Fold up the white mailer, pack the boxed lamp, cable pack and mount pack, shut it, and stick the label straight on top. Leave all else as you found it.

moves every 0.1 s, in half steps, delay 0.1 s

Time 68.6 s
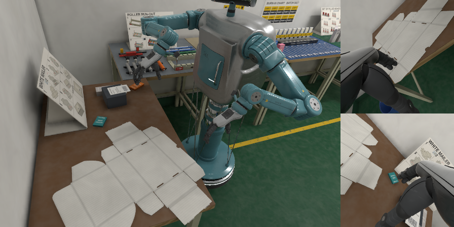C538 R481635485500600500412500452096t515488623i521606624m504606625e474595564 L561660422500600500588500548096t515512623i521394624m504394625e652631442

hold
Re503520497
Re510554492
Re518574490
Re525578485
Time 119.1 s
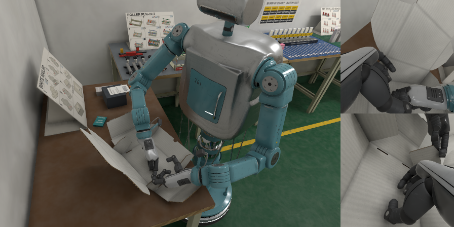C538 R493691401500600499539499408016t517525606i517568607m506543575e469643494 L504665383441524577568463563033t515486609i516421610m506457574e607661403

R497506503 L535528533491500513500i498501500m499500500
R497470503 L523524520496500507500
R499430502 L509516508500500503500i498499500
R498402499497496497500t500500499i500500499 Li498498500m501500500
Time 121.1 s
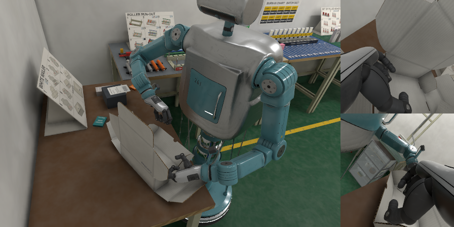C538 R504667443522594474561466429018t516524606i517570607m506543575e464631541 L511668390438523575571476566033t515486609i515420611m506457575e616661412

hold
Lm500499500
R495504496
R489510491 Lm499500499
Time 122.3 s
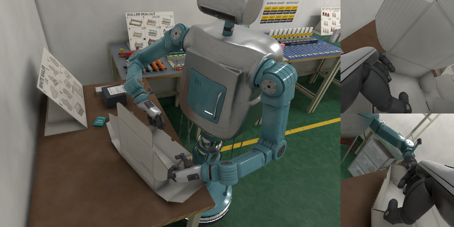C538 R495669435523594474562466429017t518524606i517570607m506543575e463634533 L511668390438524575571476566034t515486609i515419610m505457574e616661412

R458508460 L497512497501496498500
R459516462 L496514499499490502500i498497500m501499501e513498509
R468516469 L496516502495486506500e521496516
R483512483 L497520500489484512500e521496524
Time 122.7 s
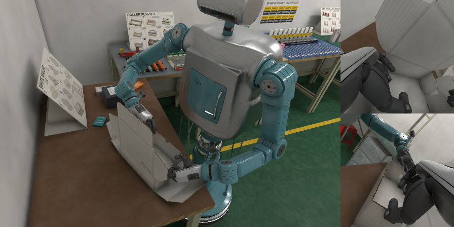C538 R487669427523594474562466429016t518525606i517570607m506543575e462635525 L510668390436524573570478568034t515486609i515419610m506457573e617661413

L496520502484484515500e521494521
Rt499498501 L496522502480486517500i498498500e519494514
L496520499484490515500
Rt499498501 Lm499499501
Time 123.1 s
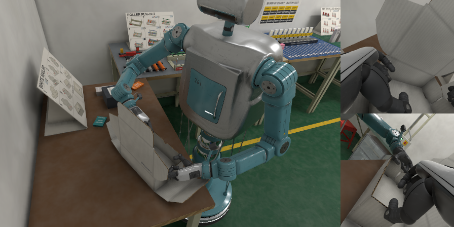C538 R484670425522594474562466429016t517525606i517570607m506543575e461636523 L509670390426524562563496577034t515486609i515418611m507456574e621660417

R500492503 Li498499500
R502472507t499498501
R495456512 L498512499i498500500
R482454521t500501500e482470521 L495510496m500501500
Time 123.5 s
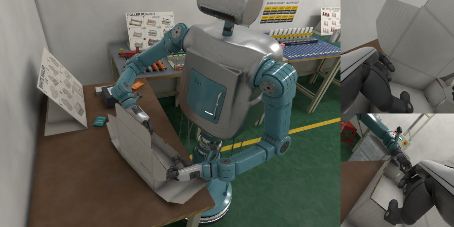C538 R485668426522594474562466429018t516524607i517570607m506543575e461635524 L509671390424524560562501578035t518487609i515418611m506455575e622660418

R469454529 L494510495t496500500i498501500
R461454535
R466464529 L497510497501500498500
R482482514 Lt496499499i498500499
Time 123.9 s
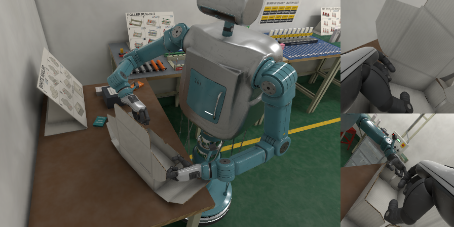C538 R479658432522594474562466429017t516524607i517570607m506543575e457628529 L508670389424524560562501579035t517487610i515420611m506456575e621660418

hold
Lt496499499
Li498499500m500500499
Lt496499500
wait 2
R498502499
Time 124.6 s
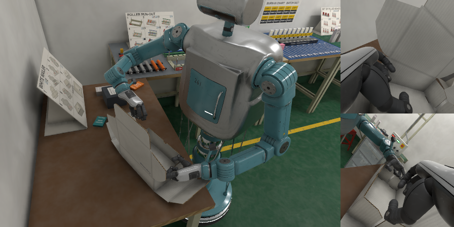C538 R477655434523594474562466429017t516524607i517570607m506543575e457627531 L508670389424524560562500579034t516487609i515420610m506456574e621660418

Lt495499500i498498500
hold
Lm501500500
Lt495498500
Ri500500501
Rt501498504i499504506m500500504
Rt501489513i500515515m499502520
Rt500476517i501527516m498522542
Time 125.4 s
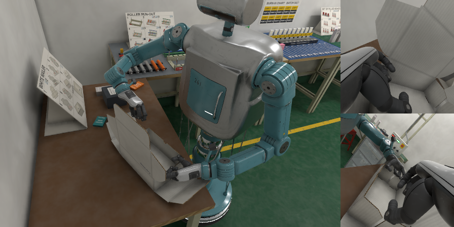C538 R477655434523594474562466429020t517523609i516573612m506543578e457627531 L508670389424524560562500579034t515487610i515420610m507456574e621660418

Rt499469511i503529508m498555543
Ri505518501m499553527 Lm499500500
Rt499488500i504507499m500537508 Lt496499499
Rt499494499m500517500
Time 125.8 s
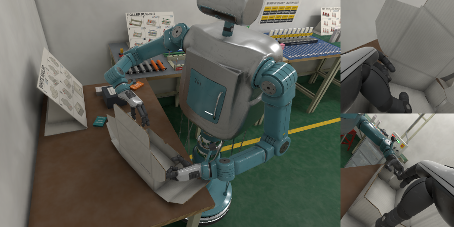C538 R477655434523594474562466429093t516492624i520605624m504595626e457627531 L508670389424524560562500579034t515487610i515419610m506456574e621660418

hold
R494500500500502500500t499506501i500498501m500499499 Lm500501501
R476502519498508496500t500512501i500492501m500491499 Lt497499500
R453502539497516492500t500512501i500489501m500489500
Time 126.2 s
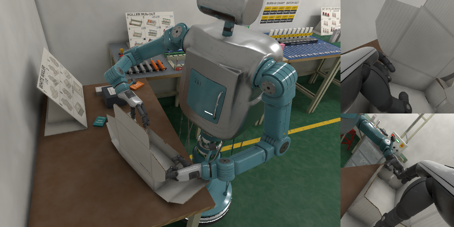C538 R476655434523594473561465429096t515492624i521604625m504603625e457627531 L508670389424524560562500579033t515486609i515419610m506457575e621660418

R442502551496522489500t500512500i500488500m500488500 Li498499500
R441502549495522488500t500512500i500489500m500488500 Lt497500500m500499500
R441504549495522488500t500505500i500489500m500489500 Lm500499499
R441504549496522489500t500505500i500496500m500495500 Lt498500500
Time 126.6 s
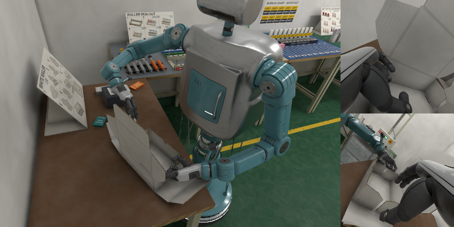C538 R465655444526591467547458422065t515508625i521588626m504588625e460623543 L508670389424524560562500579034t516487609i515419610m506457575e621660418

R442504551496520489500i500496500m500496500 Li499500500
R444504549495520490500t500509500i500496500
R448506545495520490500t500501500i500499500e512474532
R456508538497518492500t500506500i500496500m500497500
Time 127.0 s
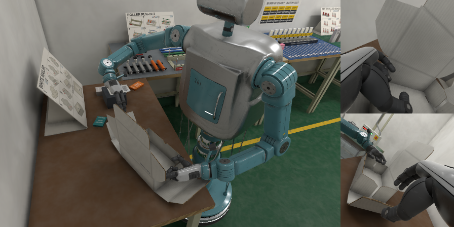C538 R453656454527587459531452418053t515514625i521582626m504582625e463618553 L508670389424524560562500579034t516487609i515420611m506456574e621660418

R465514528498514493500t500497500i500501500m500501500
R476522519498510493500i500501500m500501500 Lt498500500
R484534510498510493500
R492546503497512495500t500499500
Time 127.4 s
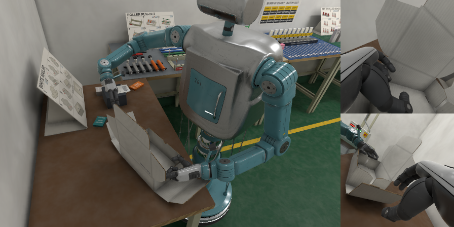C538 R446659460528585455520449416055t515512625i521582626m504582625e465616556 L508670389424524560562500579034t517487609i515420611m506456574e621660418

R496558499
R501564493
R515546476502502501500 Lt498499499
R532520464500502503500e501512493
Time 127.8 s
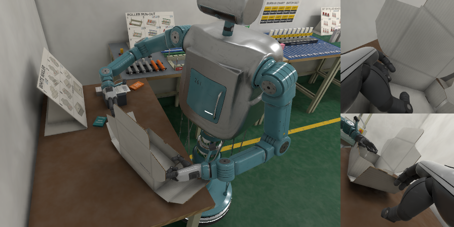C538 R446671459527584452515448416056t515511625i521582626m504582625e468623554 L508671389424524560562500579034t517487609i515420611m506456574e621660418

R530504465499500504500 Li498499500
R521502476498500506500
R509502487496498505500 Lt499499500m500500501
R502504494493496502500
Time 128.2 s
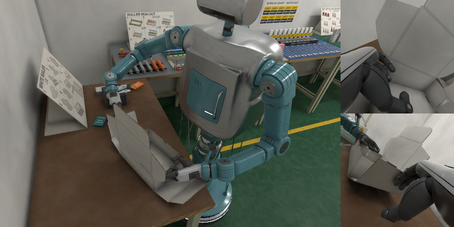C538 R451673453524584451516447417056t515511625i521582626m504582625e469625553 L508670389424524560562501579034t517487609i515420611m506456574e621660418

R496506499490494499500
R496506499489492501500 Lm501500500
R498500493489492504500
R503494487488492505500 Lt498500501
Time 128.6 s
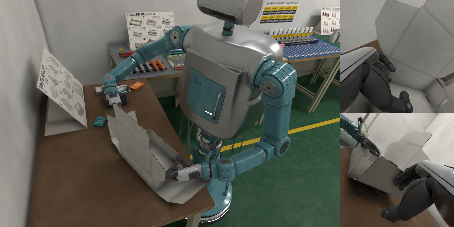C538 R451673452526581447521441422056t515511625i521582626m504582625e470629551 L508671389424524560562501579033t517486609i515420611m507456575e621660418

R512490481486492507500
R518486473485492508500 Li498499499
R526480464484492512500
R531478455481492515500 Lt497500500
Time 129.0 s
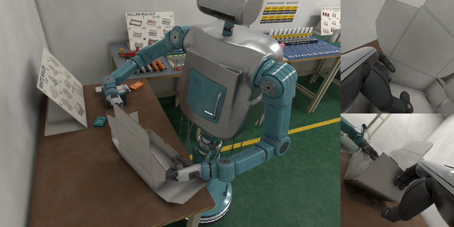C538 R454670448525576440529435430056t515511625i521582626m504582625e471633548 L508670389424524560562501579034t517487610i515420610m507456575e621660418

R536480449480492520500
R539486444480494523500e510524480 Li498499500m499501499
R543494442480496523500e514528475
R543504442482498521500e519534472
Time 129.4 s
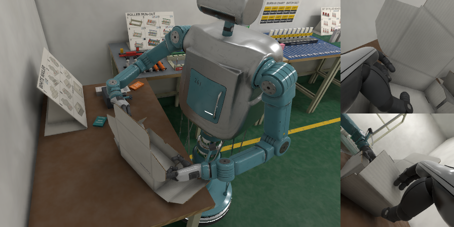C538 R461666437517570430542431441056t515511625i521582626m504582625e473638544 L508670389424524560562501579034t517487610i515420610m506457574e621660418

R544516443484504518500e527538473
R542522446488508516500 Lt498499499i498499501
R531520455500508521500i500500499 Lm500499500
R519512463510508528500
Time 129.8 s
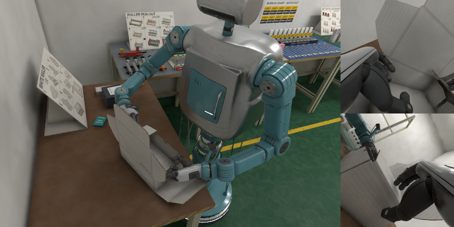C538 R470669425506564423550432447056t515511625i521583626m504582625e478645539 L508670389424524560562501579034t517487609i515420610m506457574e621660418

R511506472513510527500
R510506480512508526500 Li498499500
R509508487513504522500
R505510491517502520500i500499501
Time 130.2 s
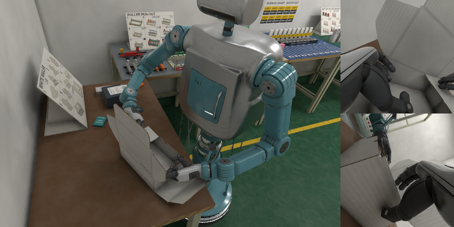C538 R472671420488570429559447438056t515511625i521583625m504582625e473642537 L508670389424524560562501579034t517487609i515420611m506456574e621660418

R505514494521500521500 Lm500500501
R507516492526500522500e476486479
R507516492527500524500
R504516493527500524500i501499500 Li498499499
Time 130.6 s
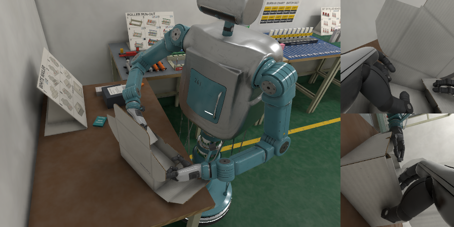C538 R473674419477577441565467431057t515511625i521583625m504582625e466637534 L508670389424524560562501579034t517487609i515420611m506456575e621660418

R501518493526500525500
R501518493524500524500t500500499i501500500m500497500 Lt497499500
R501512496515502513500t500507500i500496500
hold
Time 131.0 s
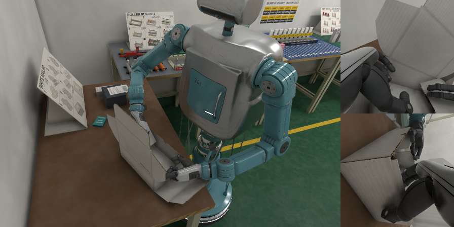C538 R473677418463581455569491428056t515511624i521582625m504581625e467641528 L508670389424524560562501579034t517487609i515420610m506456575e621660418

R497504500496500502500t501508500i500494500m500498500
R497506497493500505500t501509499i500494499m500498499 Li498499500m500500499
R494508498495500506500t501510499i500493499m500497499
R494510498495500506500t501511499i500494500m500497500
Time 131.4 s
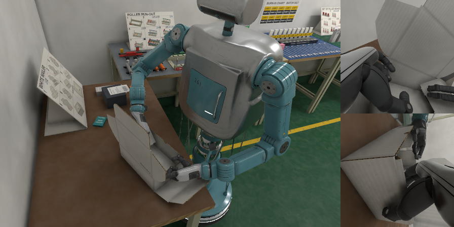C538 R472678419461579454568492427048t515514624i521578625m504578625e468641528 L508670389424524560562501579034t517486609i515420610m506456574e621660418

R493510499492500506500t501512499i500494500m500497500
R493510499492500506500t501513499i499494500m500496500
R493510499493502508500t501514498i499493499m500496499 Lt498500500
R494508498493502508500t502514497i500492498m500495499
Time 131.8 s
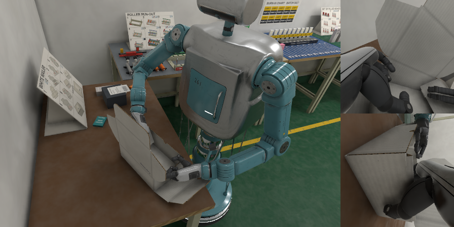C538 R471679419457575450568492428038t515520624i521573625m504574625e469642530 L508670389424524560562501579034t517486609i515420610m506456574e621660418

R496506499495500503500t502515497i500492498m500495499 Li498499501
R496504499t502515497i500493499m500496500 Lm500501500
R496502499t502515497i500493499m500496500
R496502499495500496500t502515497i500492499m500497500 Lm500500501
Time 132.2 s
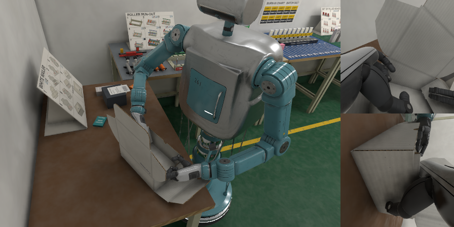C538 R470680420454573449568492427027t515526623i521568624m504568624e470642531 L508670389424524560562501579034t517487609i515419611m506457574e621660418

R496502502492500493500t502516497i500490498m500496500
R495500503489498491500t502517496i499488497m500496499
R495500503489498491500t502517495i499486496m500495499 Li498500499
R492500503489500491500t503518495i499485496m500495499
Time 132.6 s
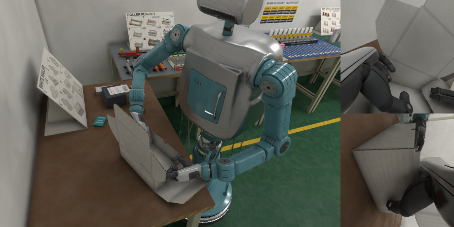C538 R469679421458572445568484428020t515530623i521567625m504565624e469640534 L508670389424524560562501579034t517487609i515420611m506457575e621660418

R493500502489500491500t503518494i499484495m500494498
R493498502491500492500t503518494i499484495m500493498 Lm500500499
Rt504519493i499483494m500491497
Rt504519493i500482494 Lt498500501i498499500
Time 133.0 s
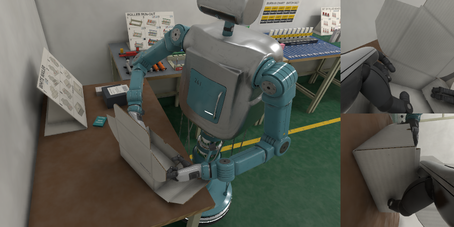C538 R468679421462571440567476429017t514533622i521565625m504565625e468638536 L508670389424524560562501579034t517487609i515420610m506456574e621660418

Rt504520493i500482494m500490496
Rt505521493i499482494m500490496
Rt505522492i498482493m501489496
Rt505523492i498481493 Lt497499499
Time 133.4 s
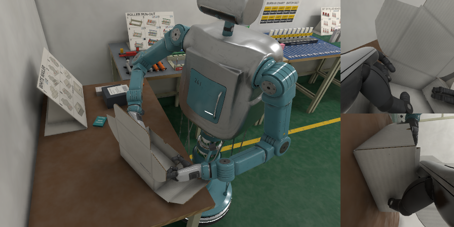C538 R468679421462571440567476429014t514534622i521563625m504563624e467637536 L508670389424524560562501579034t517487610i515420610m506456574e621660418

Rt505524490i499480492m501488495
hold
Rt506525489i500480492m500488494 Lm500500501
Lt498499500
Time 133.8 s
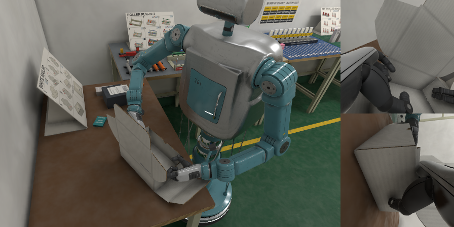C538 R468679421462571440567476429011t514536622i521561624m505562625e467637536 L508670389424524560562500579034t517487609i515420610m506456574e621660418

Rt506526489i499480492m500488494
hold
Rt506522491i497483493
Rt505518493i497486494m499490495 Li498499500
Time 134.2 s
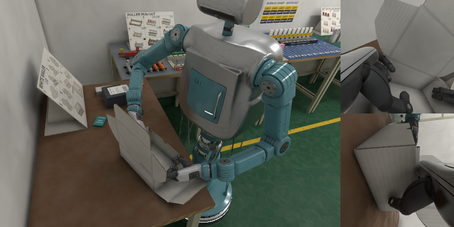C538 R468679421462571440567476429010t514536622i523560625m505562624e467637536 L508671389424524560562501579034t517487609i515420610m506456575e621660418

Rt506520492i498485493 Lm500500499
R500498497t507525489i499482492m500488494
R501494496t508528487i499479491m501487494
R501490496t508529486m501487493
R501490496 Lt498500499
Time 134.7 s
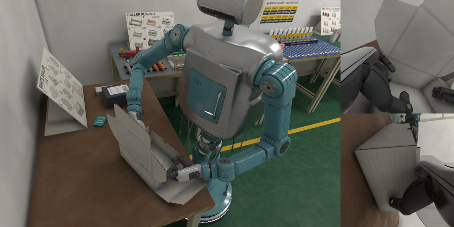C538 R468679421462571440567476429009t513536622i518560624m504561624e467637536 L508670389424524560562501579034t517487609i515420610m506456574e621660418

R500490497
R500488497i504480491
Lt498500500
hold
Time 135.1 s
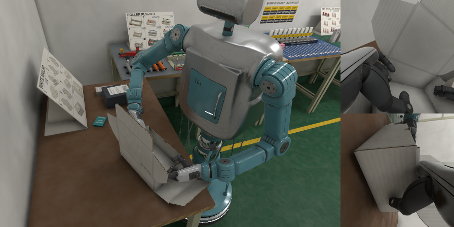C538 R468677421462571440567476429009t513536622i519559624m505561624e467637536 L508670389424524560562501579034t517487608i515420610m506456574e621660418

R500504500i496483491m500487493
R503510500
R503514500
R501514498
